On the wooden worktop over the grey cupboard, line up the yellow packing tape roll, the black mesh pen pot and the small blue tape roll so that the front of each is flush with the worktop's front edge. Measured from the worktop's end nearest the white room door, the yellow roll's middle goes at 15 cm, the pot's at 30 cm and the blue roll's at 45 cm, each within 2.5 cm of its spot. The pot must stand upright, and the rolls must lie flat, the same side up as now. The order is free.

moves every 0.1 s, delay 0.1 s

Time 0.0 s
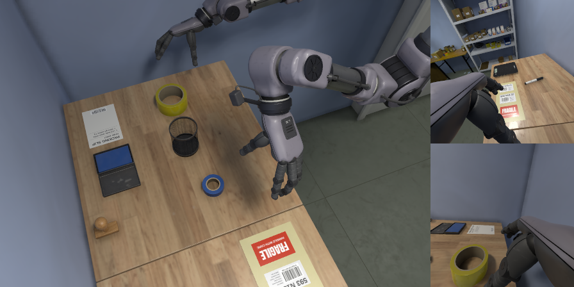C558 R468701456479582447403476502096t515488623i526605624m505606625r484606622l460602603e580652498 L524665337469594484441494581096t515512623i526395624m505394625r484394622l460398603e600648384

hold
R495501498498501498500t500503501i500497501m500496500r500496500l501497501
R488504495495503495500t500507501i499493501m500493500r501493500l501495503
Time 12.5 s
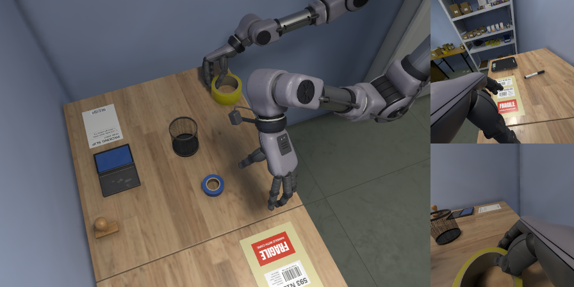C558 R496722448487574434401497516005t515532624i521552625m505552625r489548622l472549610e603666492 L524680337469594484441494581096t515512623i526395624m505394625r484394622l460398603e600663384

Rr501493496 Lm500555465r505563470l511551498
Li500501500m500543453r504554450l512562471
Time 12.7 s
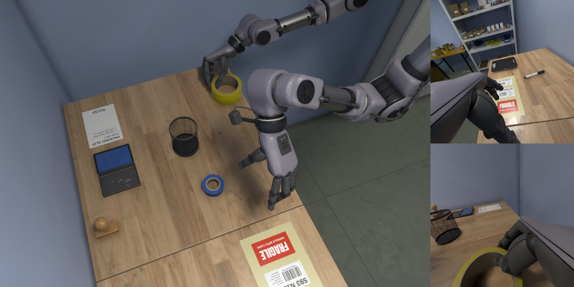C558 R496722448487574434401497516005t515532624i521552625m505552625r489548622l472549610e603666492 L524680337469594484441494581087t515512623i526395624m505426619r486418621l463409608e600663384

Lm500519463r502529453l508542452
Lr500505472l503516461
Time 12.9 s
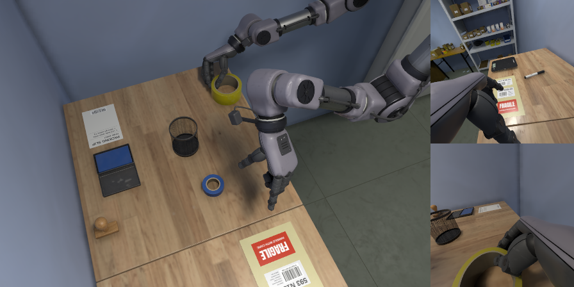C558 R496722448487574434401497516005t515532624i521552625m505552625r489548622l472549610e603666492 L524680337469594484441494581072t515512623i526396625m505454586r489459585l473458591e600663384

Li500499500
Lr500499495l500500495
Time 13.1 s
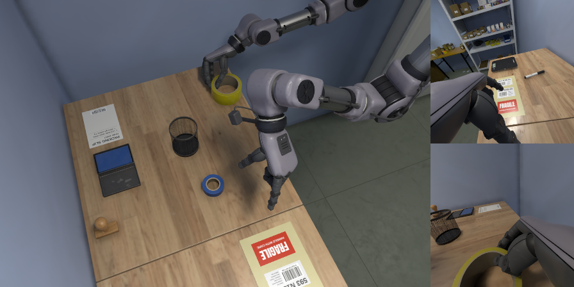C558 R496722448487574434401497516005t515532624i521552625m505552625r489548622l472549610e603666492 L524680337469594484441494581071t515512623i526396625m505456576r489461571l473463566e600663384

R500500500t503520493i499488495m500495497r500497499 L499504502500502501500t500497501i499508501r500500498l500499497
Rt500501500i500499500m500499500r500499500 L497510507499505503500t500493501i499508501
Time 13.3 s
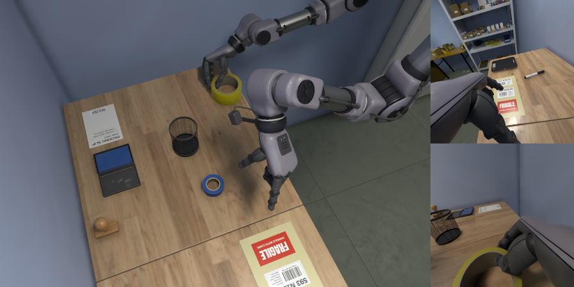C558 R496722448487574434401497516005t515532624i521552625m505552625r489548622l472549610e603666492 L524680337469594484441494581071t515512623i526395624m505457575r489460567l473463561e600663384

R500500500t500499500i500501500m500501500r500501500l500501500 L496518512498508506500t500490501
L494524517497512509500t500496501i500504500
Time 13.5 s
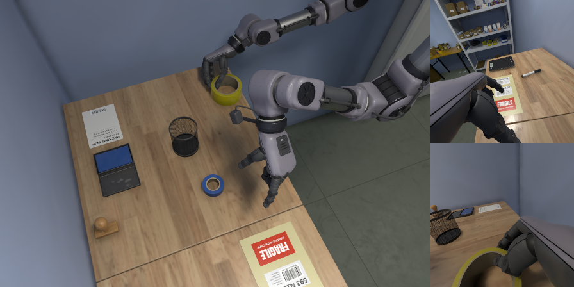C558 R496722448487574434401497516008t515530624i521552626m505552625r489548622l472549610e603666492 L523683339465592484445493584063t515507624i525403626m505457575r489460566l473463560e601663386

Rt500500499i500501499m500501499r500501499l500502500 L493528519497514510500t500497500
Ri500501500m500502500r500502500l500502500 L492530520497515510500t500496501i500505501m500500499l500500499
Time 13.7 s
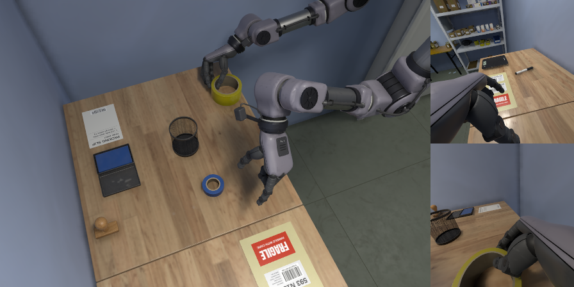C558 R495722448487574434401497516009t515529624i521553626m505553625r489549622l472549610e603666492 L521687341460590485452492587059t515504624i525403626m505457575r489460566l473463560e606665390

Rt500497500i501505500m500506500r500505500l499505500 L492529519497514510500t500486501i499512501m500500497r500500498l500500498
Rt500494500i501512500m500511501r499511500l497514501 L492530519497515511500t500500499i500499500m500500499r500501500l500500499
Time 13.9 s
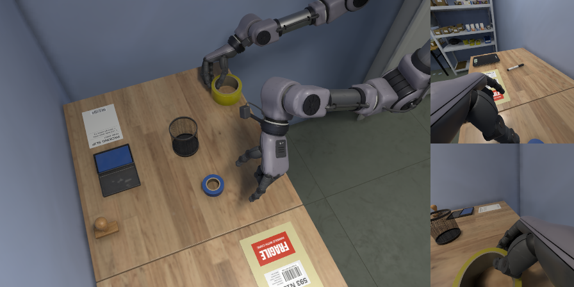C558 R496722448487574434401497516011t515528624i521554625m505554624r489550622l471550610e603666492 L519695347450586489465491593055t515502625i525407626m505457574r489460566l473463559e612666394

R501497503t500492501i501514500m500513501r499514500l497516501 L493528518497514510500t500497500i500503500r500500499
R502492507t500493500i501513500m500512500r498517500l497516500 L493528518498514510500t500506499i501493499m500500502r500500501l500500501
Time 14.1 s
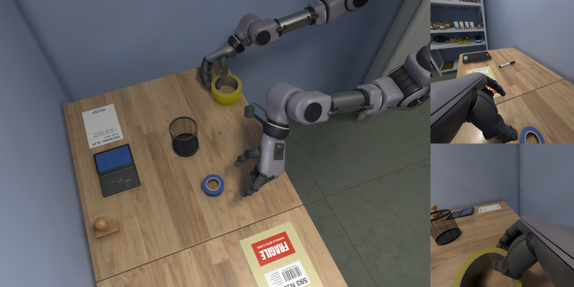C558 R496721448487574434401497516021t515525624i522561625m505561625r488556622l470558610e603666492 L517702351443582493476491597049t515497625i524410626m505457573r489460565l473463559e618667397

R503485514t500497500m500507500l498509499 L494524516498512508500
R504477521t500501500m500504500l499505499 L496518511498509506500
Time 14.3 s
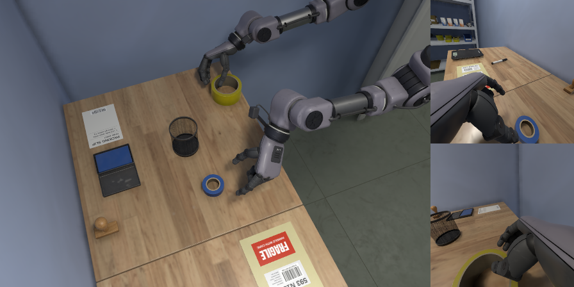C558 R496720449487574434401497516031t515521624i522567625m505567625r488564622l468566611e604666493 L515706354438578497484492598050t515498625i524410626m505457574r489460565l473463559e622667399

R505471527l499503499 L497512507499506505500i500499500
R506468529 L498507504500504503500
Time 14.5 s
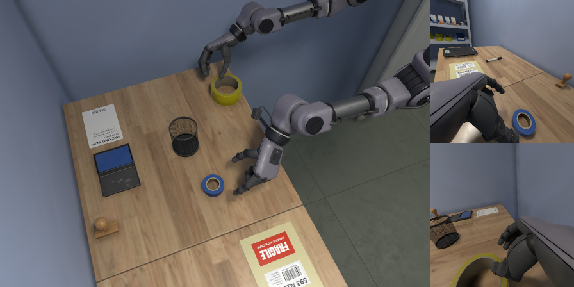C558 R497715453487574434401497516035t515521624i523571625m505570625r487570622l467570610e606666497 L514710357434575500491493599055t515501625i525406626m505457574r489460566l473463559e624667400

R506468528t500501500l500501500 L499504502500502501500
R505471526
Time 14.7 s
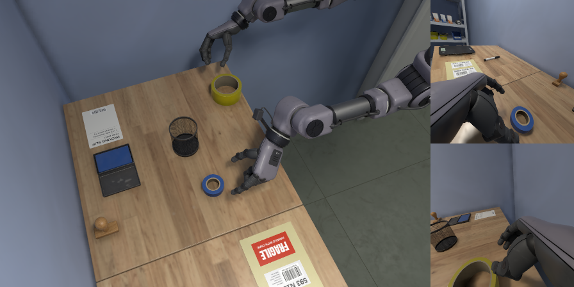C558 R498706461487574434401497516034t515522624i523571625m505571625r487571622l467572609e608665504 L513712358432574502495493600055t515501624i525406626m505457574r489460566l473463559e625668399

R504476522
R504481517
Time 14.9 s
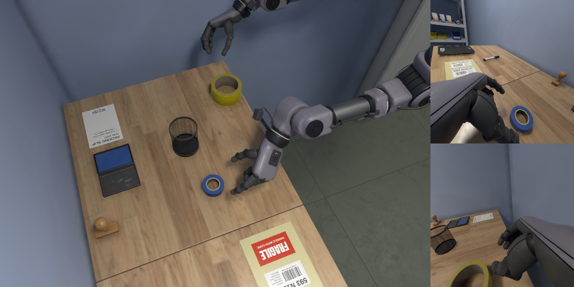C558 R499700467487574434401497516034t515522624i523571625m505571625r487571622l467572609e609664512 L513712358432574502495493600055t515501624i525406626m505457574r489460566l473463559e625668399

R503488510
R501495504
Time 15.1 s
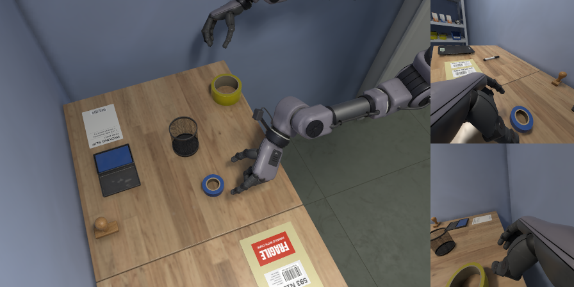C558 R500696470487574434401497516033t515522624i523571625m505571625r487571622l467572609e610662519 L513712358432574502495493600055t515501624i525406626m505457574r489460566l473463559e625668399

hold
hold
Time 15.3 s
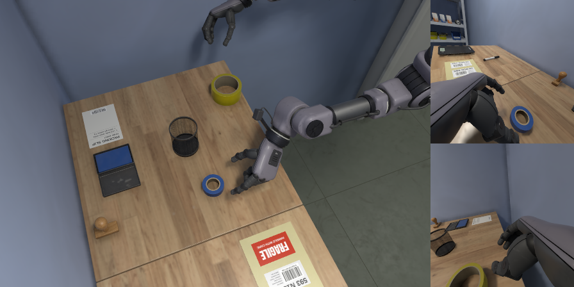C558 R500696471487574434401497516033t515522624i523571625m505571625r487571622l467572609e610661521 L513712358432574502495493600055t515501624i525406626m505457574r489460566l473463559e625668399

hold
L494507501
L487514501
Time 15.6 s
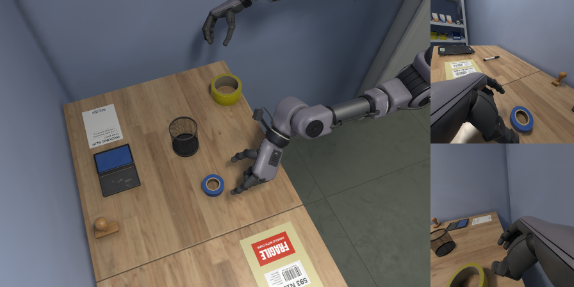C558 R500696471487574434401497516033t515522624i523571625m505571625r487571622l467572609e610661521 L513712358432574502495493600055t515501624i525406626m505457574r489460566l473463559e625668399

L480521501
L477525500t500498500i500501500
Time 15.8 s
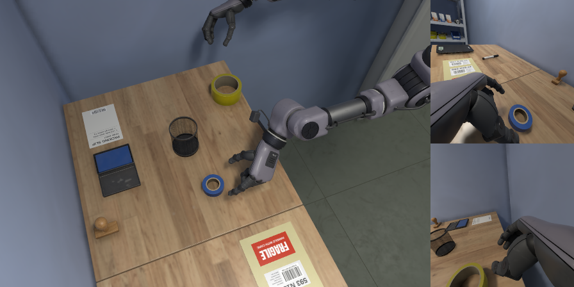C558 R500696471487574434401497516033t515522624i523571625m505571625r487571622l467572609e610661521 L510715358432574502495493600055t515501624i525406626m505457574r489460566l473463559e622667399

L478523501t500497500i500503500
L482519501t500491501i499509501m500500497r500500498l500500498
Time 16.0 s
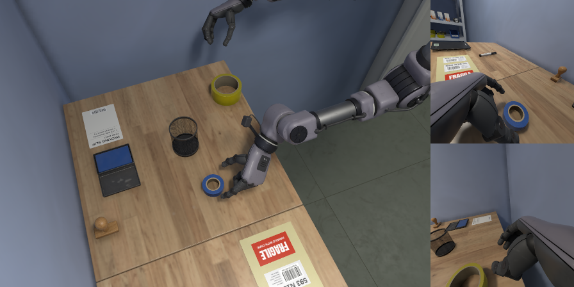C558 R500696471487574434401497516033t515522624i523571625m505571625r487571622l467572609e610661521 L505720358432574502495493600055t515501624i525406626m505457574r489460566l473463559e616667398

L488514501t500498500i500502500m500500499r500499500l500500501
L492509500t500498500i500501500r500500501l500500501
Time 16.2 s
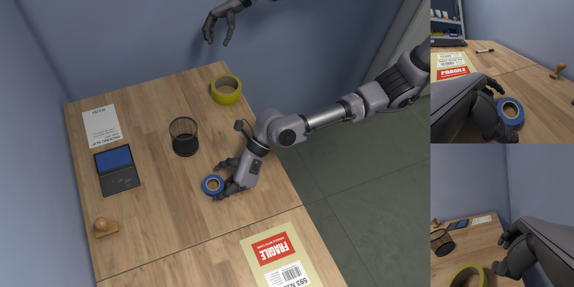C558 R500696471487574434401497516033t515522624i523571625m505571625r487571622l467572609e610661521 L501725359432573502495493600050t515498625i524409626m505457574r489460566l473462559e611666397

Lt500492500i499507500m500500499r500500499l500500499
L499501500t500501500i500499500m500500501r500501500l500499500
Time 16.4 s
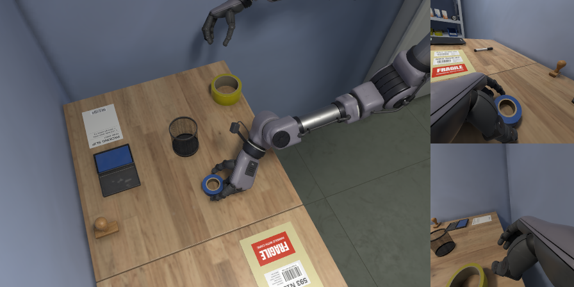C558 R500696471487574434401497516033t515522624i523571625m505571625r487571622l467572609e610661521 L499727359432573502495493600048t515496625i524410626m505457573r489460566l473463560e608666396

Lt500493500i499507500m500500499r500500499l500500499
Lt500502499i500498499m500500502r500500501l500500501
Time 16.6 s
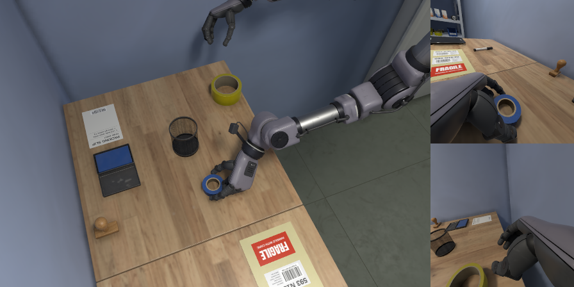C558 R500696471487574434401497516033t515522624i523571625m505571625r487571622l467572609e610661521 L499727359432574502495493600042t515493625i524414626m505457573r489460565l473462559e608665396

Lt500497499i500503499m500500501
Lt500498500i500503500
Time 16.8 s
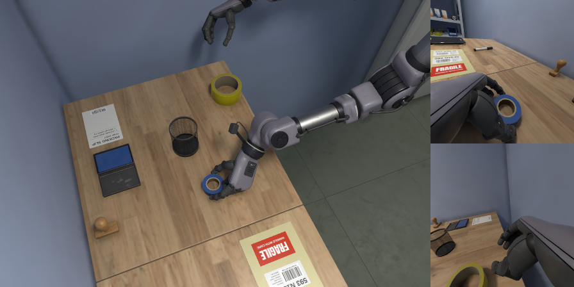C558 R500696471487574434401497516033t515522624i523571625m505571625r487571622l467572609e610661521 L499727359432574502495493600041t515492625i524415626m505457573r489460565l473462559e608665396

Lt500496500i500505500
Lt500496500i500505500
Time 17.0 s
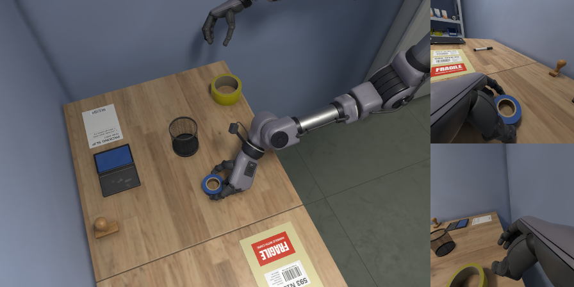C558 R500696471487574434401497516033t515522624i523571625m505571625r487571622l467572609e610661521 L499727359432574502495493600039t515491624i524417626m505457574r489460566l473462559e608665396

Lt500498500i500503500
Lt500489499i499511499m500500498r500500498l500500498
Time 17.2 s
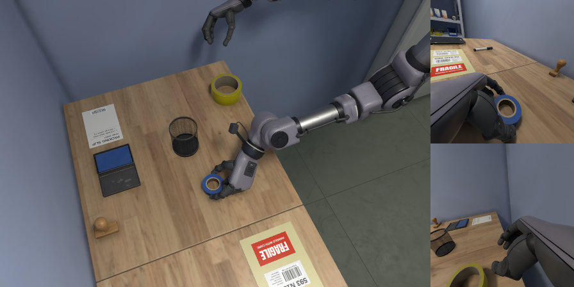C558 R500696471487574434401497516033t515522624i523571625m505571625r487571622l467572609e610661521 L499727359432574502495493600038t515490624i524418626m505457574r489460566l473462559e608665396

Lt501481498i498519497m500500497r500500497
Lt501479497i498521496m500500497l500500497
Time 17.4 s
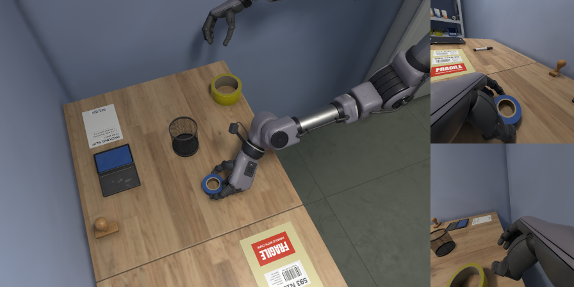C558 R500696471487574434401497516033t515522624i523571625m505571625r487571622l467572609e610661521 L499727359432574502495493600036t515489624i524418626m505457573r489460565l473462559e608665396

Lt502478497i498523496m500500497r500500497
Lt503478497m500500497r500500497l500500498
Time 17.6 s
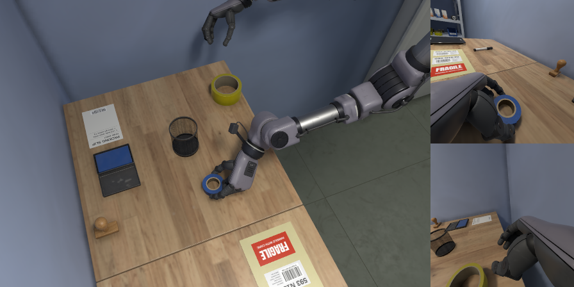C558 R500696471487574434401497516033t515522624i523571625m505571625r487571622l467572609e610661521 L499727359432574502495493600035t514488624i524419625m505457571r489460563l473462557e608665396

Lm500500497l500500498
Lm500500497r500500497l500500498
L501499500
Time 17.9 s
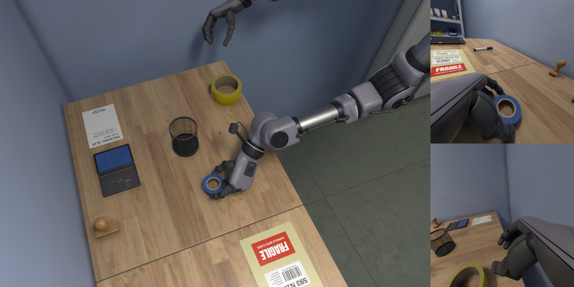C558 R500696471487574434401497516033t515522624i523571625m505571625r487571622l467572609e610661521 L499727359432574502495493600035t514488624i524419626m505457569r489460561l473462556e608665396

L506490503m500500497r500499497l500499498
L514482506500501500500
